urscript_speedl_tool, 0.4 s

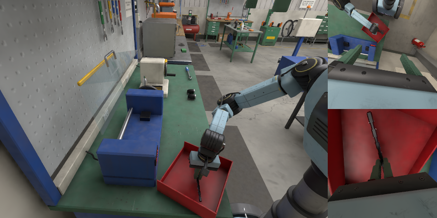R 161 632 439, -12 99 -1, -99 -11 5, 9. L 184 3 363, 0 100 0, -6 0 -100, 110. Camera 673, 1 55 83, 100 -2 0

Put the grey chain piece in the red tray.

speedl(in_tool([0.001, -0.005, 0.041, 0.00, 0.00, 0.00]), a=5) # right
rq_move(255) # right
speedl(in_tool([0.000, 0.000, 0.000, 0.00, 0.00, 0.00]), a=5) # left
rq_move(0) # left
